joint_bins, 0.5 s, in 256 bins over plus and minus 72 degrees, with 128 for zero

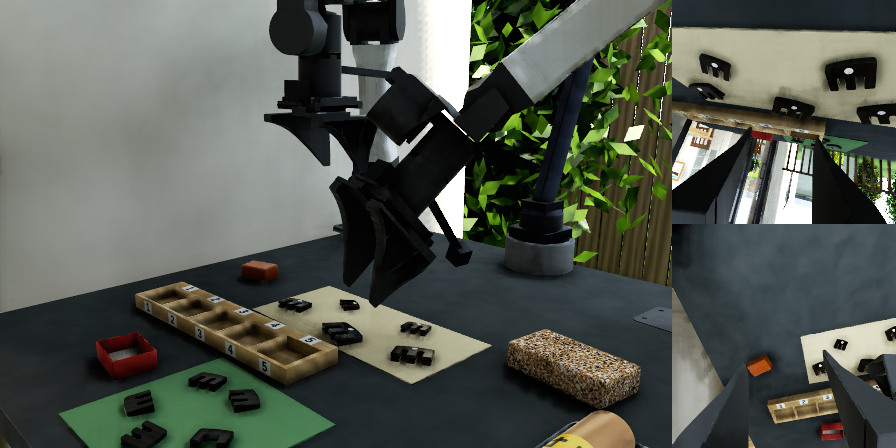R joints 33 4 90 86 90 29, 258 -148 169, 1 0 -100, -7 100 0, 75. L joints 48 6 124 8 114 29, 367 30 54, 71 -18 -68, 20 98 -5, 62. Camera 815 572 300, -58 -78 -24, -80 60 -1

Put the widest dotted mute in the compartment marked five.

128 128 128 128 128 128 255 124 138 128 119 126 120 211
